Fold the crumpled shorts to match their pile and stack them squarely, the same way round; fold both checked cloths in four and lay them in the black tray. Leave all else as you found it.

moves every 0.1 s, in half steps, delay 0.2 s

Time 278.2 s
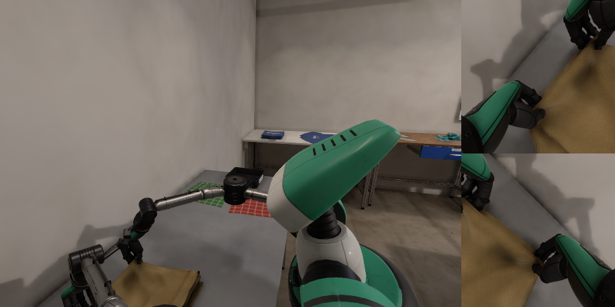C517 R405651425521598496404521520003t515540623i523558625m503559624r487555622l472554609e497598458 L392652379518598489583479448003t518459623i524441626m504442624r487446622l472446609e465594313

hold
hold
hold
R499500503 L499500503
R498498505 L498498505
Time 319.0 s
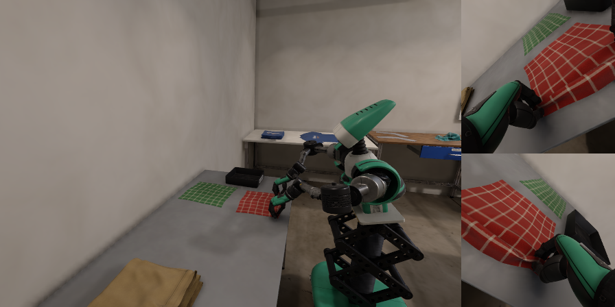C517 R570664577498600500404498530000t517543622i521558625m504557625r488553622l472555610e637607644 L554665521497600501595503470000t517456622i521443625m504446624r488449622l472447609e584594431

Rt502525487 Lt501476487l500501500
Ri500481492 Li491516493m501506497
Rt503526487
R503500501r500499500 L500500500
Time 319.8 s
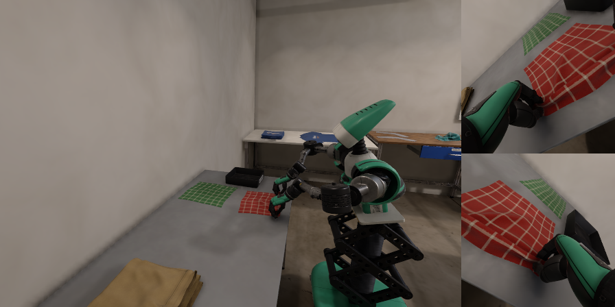C517 R570664577498600501404498529000t515543622i516558625m503556625r488551622l472553609e637607644 L554664521498600501595502470000t516453621i522443626m505448623r488450622l472448609e584594430

R497440503 L494440502500498500500
R494440502i504480492l500499500 L494440502500498500500r500501500e505472502
R494440502500498500500 L494442502t501477488i494520491l500501500
R493440503 L494442502500498500500i492518492
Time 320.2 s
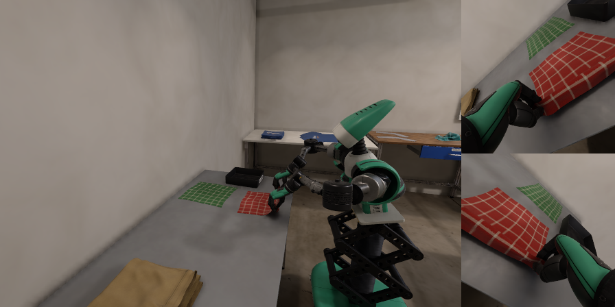C517 R569654578497600501404497529000t515543622i516558625m503556625r488550622l472553609e638603644 L553654522497600501596503472000t518453621i526443626m505447624r488450622l472448609e585590430

R493442505m501490495e500472500 L496442501
R493442503i493483493r500499500 L496442501i493520491m500507497
R493442505500498500500t503523488 L496442501
R493440503l501499500 L496440501e508472503
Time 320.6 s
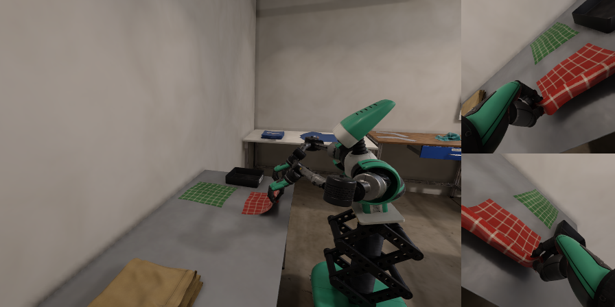C517 R568642578497600501404497528000t516546621i528555625m504553624r488550622l472552609e638599644 L552642522497600501596503473000t518452621i527444626m505447624r488451622l472449609e586585430

R495440504i494482492m501492497 L497440503498498501500i490517493r500501500e504472505
R498440501t504524487r500499500 L499440503e503476507
R498440501 L499442503e504478505
R498442501 L498442501t502477488i490518492m500508497l500501500
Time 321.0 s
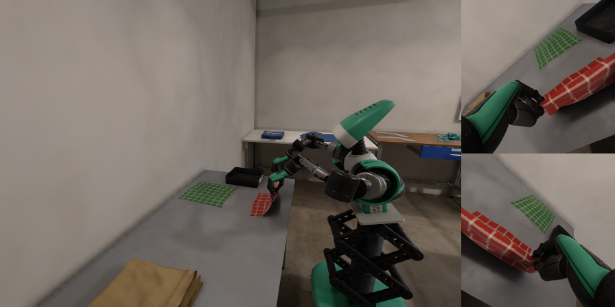C517 R567630579497600501404497527000t515547621i526555626m504553624r488550622l473551609e638594644 L551631522497600500596503473000t518452621i530446626m504447624r488451622l472449609e587581430

R499442503l500499501 L498442501
R499440503 L498440501t502477487
R499440503l500499500 L500442500t502477487
R500440500e494472490 L501440502r500501500
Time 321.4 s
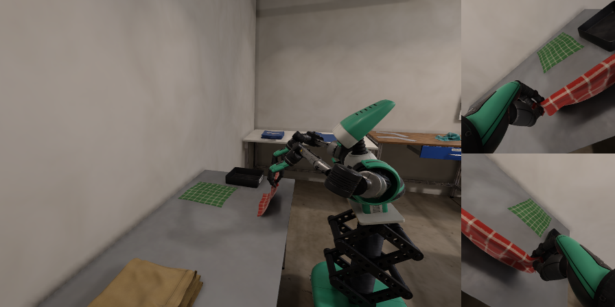C517 R566618579497600501404497527000t516546622i527555626m504553625r488549622l473551609e637590643 L551619523497600500596503473000t517452621i529445626m503447625r488452622l472450609e588577431

R500442500e497472493 L501440502
R500444500 L500444500
R500456500 L500458500
R500470500 L500470500
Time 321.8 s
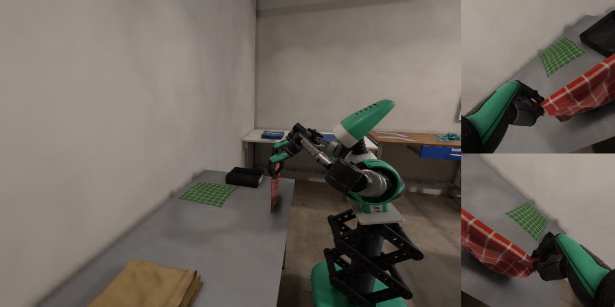C517 R566606579497600501404497527000t516546622i527555626m504553625r488549622l473550609e636584641 L551607523497600500596503473000t517452621i529445626m503448625r488453622l472450609e589572432

R500486500
L500494500
hold
R500500500
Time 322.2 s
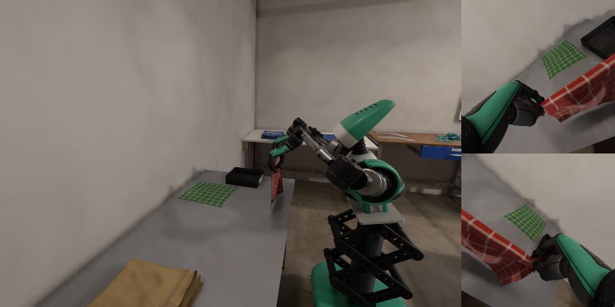C517 R566600580497600501404497527000t516546622i527555626m504553625r488549622l473550609e635582640 L551600523497600500596503473000t517452621i529445626m503448625r488453622l472450609e589571433

hold
hold
hold
hold
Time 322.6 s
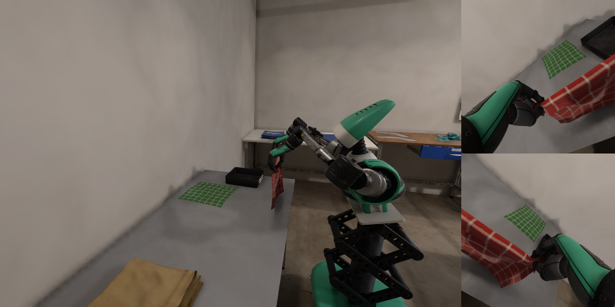C517 R566600579497600501404497527000t516546622i527555626m504553625r488549622l473550609e635582640 L551600523497600500596503473000t517452621i529445626m503448625r488453622l472450609e589571433

hold
hold
hold
hold
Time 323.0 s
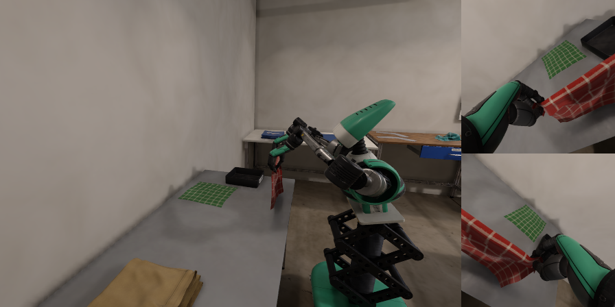C517 R566600580497600501404497527000t516546622i527555626m504553625r488549622l473550609e635582640 L551600523497600500596503473000t517452621i529445626m503448625r488453622l472450609e589571433

hold
hold
hold
hold
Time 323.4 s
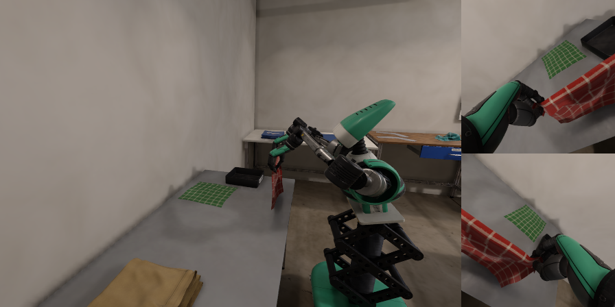C517 R566600580497600501404497527000t516546622i527555626m504553625r488549622l473550609e635582640 L551600523497600500596503473000t517452621i529445626m503448625r488453622l472450609e589571433

hold
hold
hold
hold
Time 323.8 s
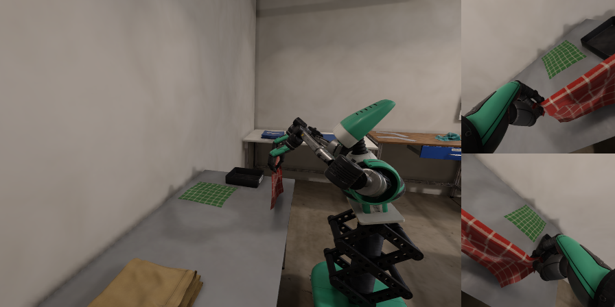C517 R566600580497600501404497527000t516546622i527555626m504553625r488549622l473550609e635582640 L551600523497600500596503473000t517452621i529445626m503448625r488453622l472450609e589571433

hold
hold
hold
hold
